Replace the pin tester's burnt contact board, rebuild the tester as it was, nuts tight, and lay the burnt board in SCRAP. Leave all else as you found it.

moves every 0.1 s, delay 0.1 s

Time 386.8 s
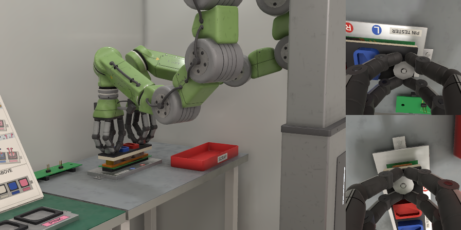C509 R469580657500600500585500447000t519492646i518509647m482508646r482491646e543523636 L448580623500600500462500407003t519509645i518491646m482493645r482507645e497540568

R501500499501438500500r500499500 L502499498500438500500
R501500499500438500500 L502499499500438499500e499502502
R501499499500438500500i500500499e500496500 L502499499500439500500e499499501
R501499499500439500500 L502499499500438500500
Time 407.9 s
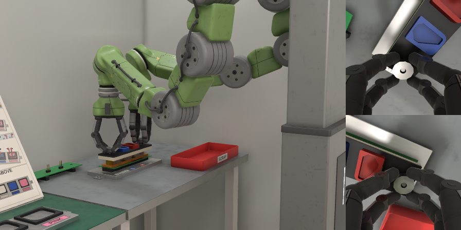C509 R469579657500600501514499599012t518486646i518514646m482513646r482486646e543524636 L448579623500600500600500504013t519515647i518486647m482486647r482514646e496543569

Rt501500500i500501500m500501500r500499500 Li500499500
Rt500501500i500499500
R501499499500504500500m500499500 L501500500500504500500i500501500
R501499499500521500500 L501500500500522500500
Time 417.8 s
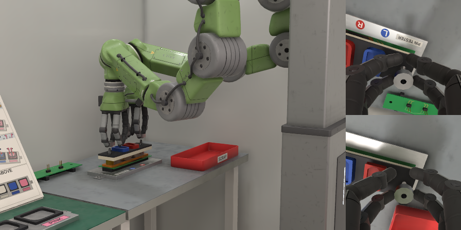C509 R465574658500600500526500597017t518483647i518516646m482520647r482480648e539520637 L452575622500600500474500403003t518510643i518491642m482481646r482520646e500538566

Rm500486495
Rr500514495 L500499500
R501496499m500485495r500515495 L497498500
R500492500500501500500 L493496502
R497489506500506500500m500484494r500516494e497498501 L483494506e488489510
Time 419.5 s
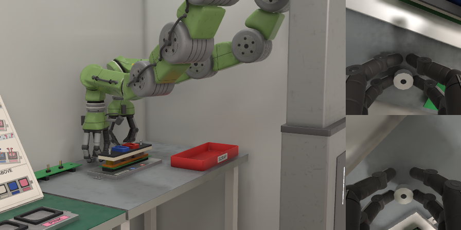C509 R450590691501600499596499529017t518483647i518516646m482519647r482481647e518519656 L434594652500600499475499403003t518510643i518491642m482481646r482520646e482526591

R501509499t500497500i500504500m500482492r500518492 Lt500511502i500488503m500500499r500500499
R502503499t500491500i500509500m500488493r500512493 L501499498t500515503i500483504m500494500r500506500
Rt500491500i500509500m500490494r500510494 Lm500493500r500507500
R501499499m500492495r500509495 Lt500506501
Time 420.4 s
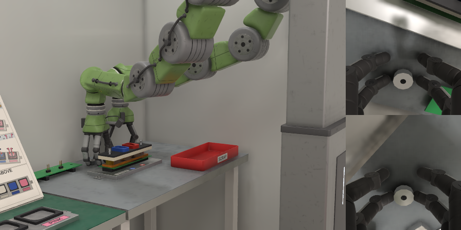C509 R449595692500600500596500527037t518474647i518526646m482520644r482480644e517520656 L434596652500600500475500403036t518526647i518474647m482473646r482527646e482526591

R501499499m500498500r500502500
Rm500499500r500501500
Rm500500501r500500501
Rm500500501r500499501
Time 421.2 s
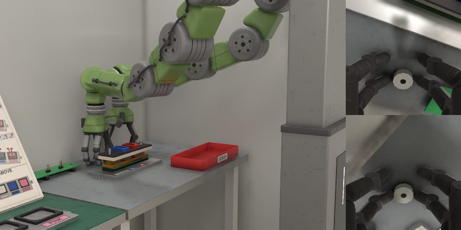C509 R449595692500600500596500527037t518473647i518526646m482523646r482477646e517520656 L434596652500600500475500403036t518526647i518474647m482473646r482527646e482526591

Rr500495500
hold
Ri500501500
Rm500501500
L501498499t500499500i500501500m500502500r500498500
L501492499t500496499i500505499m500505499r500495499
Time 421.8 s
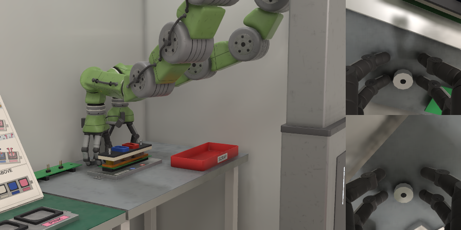C509 R449595692500600500596500527047t518469647i518531646m482531647r482469647e517520656 L434596652500600500475500403036t518526647i518474647m482473646r482527646e482526591

R501498498500501500500t500497500i500503500m500503500r500497500 L501485499t500499500i500501500m500501500r500499500
R502492496500502500500t500492500i500508500m500508500r500492500 L501476499
R502484492500503500500t500489500i500511500m500511500r500489500 L499470496500497500500m500499501
R504474481500508500500 L493473479500484500500
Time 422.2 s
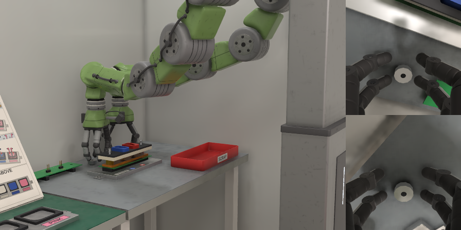C509 R449594692500600500597500525053t518465647i518534646m482534647r482466647e518520656 L434590652500600500475500403032t518525646i518476646m482475646r482524646e482526591

R506468470500513500500 L487482461500470500500
R507468460500517500500 L485487454500464499500
R507470455500520499500 L485487456500466499500
R508474453500521499500 L485487459499467500500
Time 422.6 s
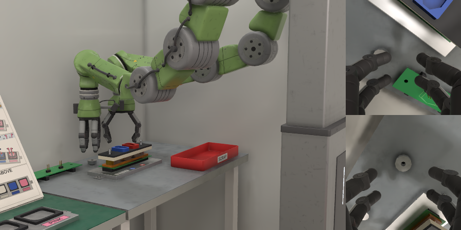C509 R451582681499600500600501509069t518457647i518542646m482542647r482458647e523522649 L430582640500600501509501400033t518525646i518476646m482475647r482525646e482529583

R508478452500522499500 L486487461499468500500
R509486450499523499500e510502479 L486487462499468500500
R509493449499523499500e511503480 L486488462499468500500e497499491
R510499449499523500500 L487488462500469500500e495504485
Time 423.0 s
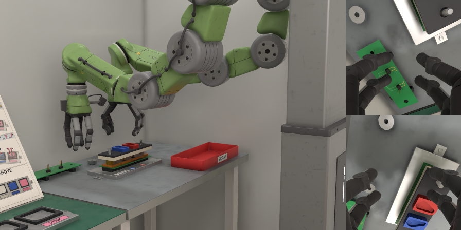C509 R454573661500600501598501478069t518457647i518543646m482543647r482457647e528523640 L424576623500600501553501415033t518525646i518476646m482475647r482525646e482532575

R509503453500521500500 L489489465500472500500
R507502464500516500500 L491491474500479500500
R504501477499510499500 L494494484499487500500
R503502489499505499500 L498497493499494500500
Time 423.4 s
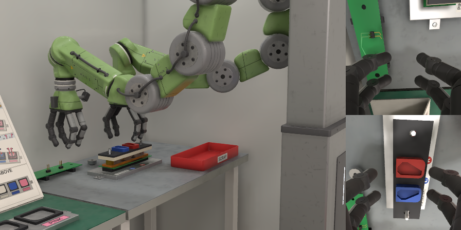C509 R458574643499600501587501451069t518457647i518543646m482543647r482457647e533527633 L419572609500600501582501442033t518525646i518476646m482475647r482525646e481533569

hold
hold
L502499500500500500500
hold
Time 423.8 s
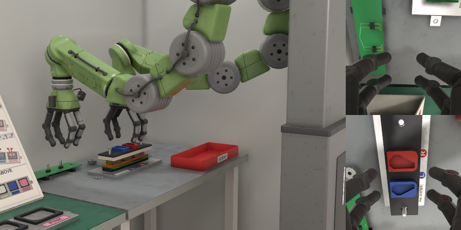C509 R458574640500600501585500447069t518457647i518543646m482543647r482457647e533528632 L418572608500600500585500447033t518525646i518476646m482475647r482525646e480533568

R501505500 L501499499
R501511500
R501519500
R501524501
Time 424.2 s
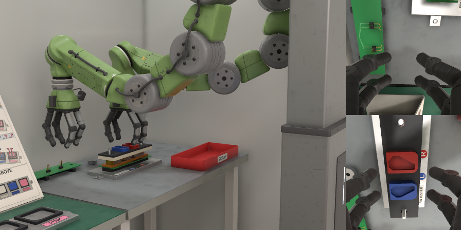C509 R458577640501600500585500447069t518457647i518543646m482543647r482457647e534529632 L418571607500600500585500447033t518525646i518476646m482475647r482525646e480533568

R501521501
R501513500
R501506500
hold
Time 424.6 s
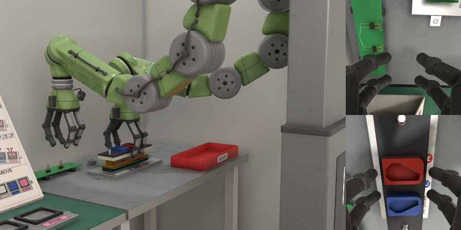C509 R458585640501600500585500447069t518457647i518543646m482543647r482457647e534532632 L418572608500600500585500447033t518525646i518476646m482475647r482525646e480533568

hold
R502499500t500503500i500497500m500497500r500503500
Rt500508500i500491500m500492500r500508500
Rt500505500i500496500m500496500r500504500
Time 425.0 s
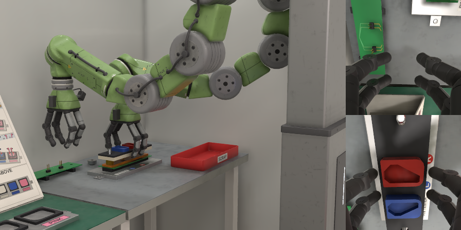C509 R458585640500600500585500447066t518459647i518541646m482541647r482459647e535532632 L418572608500600500585500447033t518525646i518476646m482475647r482525646e480533568

Rt500506499i500491499m500491499r500510499
Rt500514497i500480496m500480496r500520496
Rt500522495i500470492m500470492r500530492
Ri500470491m500470491r500531491
hold
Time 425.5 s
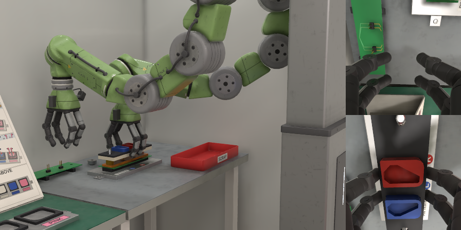C509 R458586640500600500585500447053t518465646i518534646m482534646r482465646e535532632 L418572608500600500585500447033t518525646i518476646m482475647r482525646e480533568

hold
R501496500t500520495
R501493500
R501487500
R501483500
R501479499
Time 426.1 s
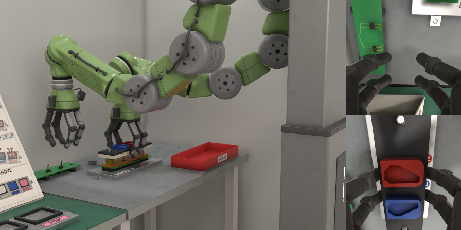C509 R458583640500600500585500447053t518465646i518534646m482534646r482465646e535531632 L418572608500600500585500447033t518525646i518476646m482475647r482525646e480533568

R501479499
R500483500
R501489500
R501494500
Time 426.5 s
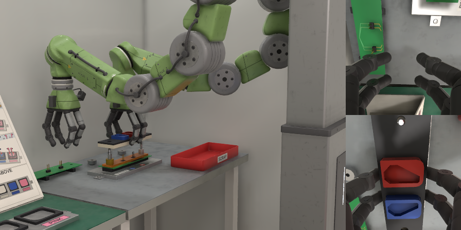C509 R458576640500600500585500447053t518465646i518534646m482534646r482465646e534529632 L418572608500600500585500447033t518525646i518476646m482475647r482525646e480533568

hold
hold
R500498503 L506499502
R497497507 L513500504
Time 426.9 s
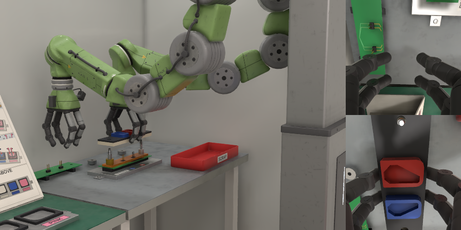C509 R458575640500600500585500447053t518465646i518534646m482534646r482465646e533528632 L418572608500600500585500447033t518525646i518476646m482475647r482525646e480533568

R493497513 L525500509
R489497520e492498504 L534500513e520502499
R486501526499500501500 L541500516
R483506531 L544502517
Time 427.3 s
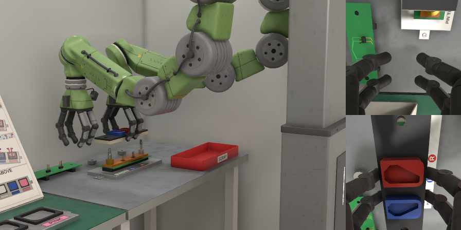C509 R454574646500600500585500447053t518465646i518534646m482534646r482465646e530527634 L428572612500600500585501447033t518525646i518476646m482475647r482525646e486534568

R482512533 L541507516
R481515533501499501500 L533510514
R482517532 L522512508
R483517530 L512511504
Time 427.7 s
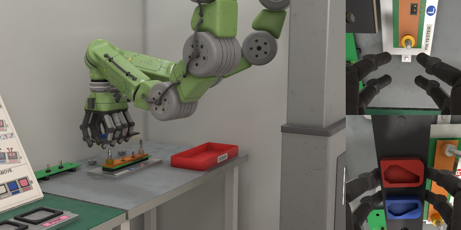C509 R446580660500600500585499448053t518465646i518534646m482534646r482465646e522525640 L444575618499600500585501447033t518525646i518476646m482475647r482525646e495537567

R486518525 L505506501
R489519519
R494519512
R497517506 L502499499
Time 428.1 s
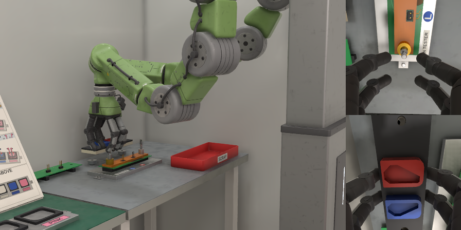C509 R440588670500600500585499448053t518465646i518534646m482534646r482465646e515521646 L445577619500600500585500447033t518525646i518476646m482475647r482525646e497539566

R500513501
R501508500t500515497i500477495m500478495r500523495
R501503499t500505499i500492499m500492499r500508499
R501500499500500500500t500499500i500501500m500501500r500499500
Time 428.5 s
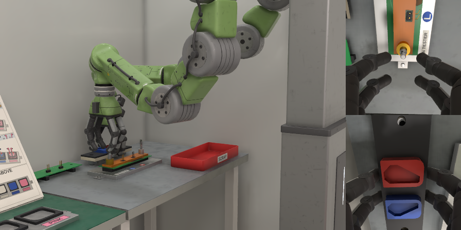C509 R440594671500600500585500448053t518465646i518535646m482535646r482465646e513521647 L446577619500600500585500447033t518525646i518476646m482475647r482525646e497539566

Rt500499500i500501500m500501500r500499500
Rt500499500i500501500m500501500r500499500
Rt500498500i500502500m500502500r500498500
Rt500495500i500505500m500506500r500495500
Rt500495500i500505500m500505500
Rt500497500
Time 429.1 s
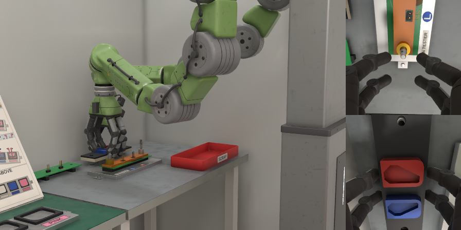C509 R440594671500600500585500448061t518461646i518538646m482539647r482461647e513521647 L445577619500600500585500447033t518525646i518476646m482475647r482525646e497539566

hold
hold
hold
R501493500 L501505500
R501485500t500503500i500497500m500497500r500503500 L501511500
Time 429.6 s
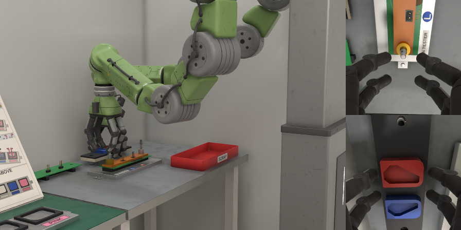C509 R440594671500600500585500448067t518458646i518542646m482542647r482458646e513521647 L445578619500600500585500447033t518525646i518476646m482475647r482525646e497539566

R501473499t500509500i500491500m500492500r500508500 L501518500
R503464498t500512500i500488500m500488500r500512500 L500522500
R514463491t500512500i500488500m500488500r500512500 L500519500
R526469483t500512500i500488500m500488500r500512500 L501512499t500497500i500503500m500503500r500498500
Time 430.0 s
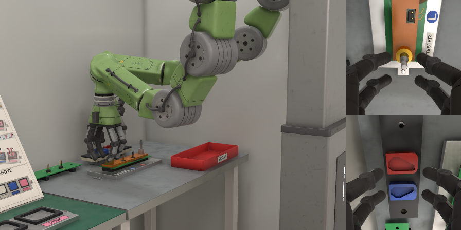C509 R440582670499600500585501448048t518468647i518533646m482533647r482467647e514520646 L445586619500600500585500447033t518525646i518476646m482475647r482525646e498542566

R536476476t500503499i500496499m500496499r500504499 L502505499t500492500i500508500m500509500r500492500
R539480473t500509497i500486496m500486496r500514496 Lt500497500i500502500m500502499r500498500
R541485473500501499500t500502500i500497500m500496500r500504500 Lt500496499i500507498m500508498r500493499
R539491474t500504499i500495499m500494499r500506499 Lt500492497i500512496m500512496r500488496
